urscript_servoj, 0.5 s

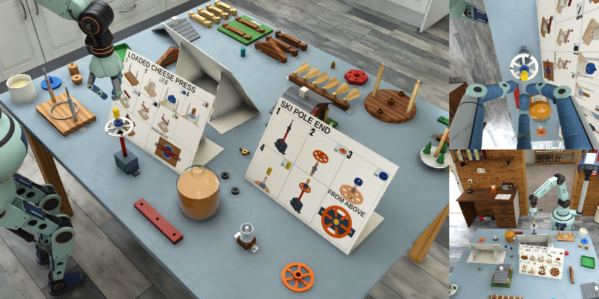R joints 42 12 102 5 61 -21, 338 -297 311, 0 0 -100, 92 -39 0, 15, tips 0 -22 143, 11 6 140, -11 6 140. Torso joints 286. Base. Camera 41 -1421 1169, 37 61 -70, 85 -52 0
servoj([0.7305, 0.2048, 1.7844, 0.0954, 1.0616, -0.3705])
rq_move(228)
set_thumb([0.000, -0.022, 0.143])
set_index([0.011, 0.006, 0.140])
set_middle([-0.011, 0.006, 0.140])
set_torso([0.286])
set_base([0.000, 0.000, 0.0000])

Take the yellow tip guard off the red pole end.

servoj([0.7238, 0.2327, 1.8158, 0.0980, 1.0021, -0.3713])
rq_move(182)
set_thumb([0.000, -0.028, 0.147])
set_index([0.025, 0.014, 0.146])
set_middle([-0.025, 0.014, 0.146])
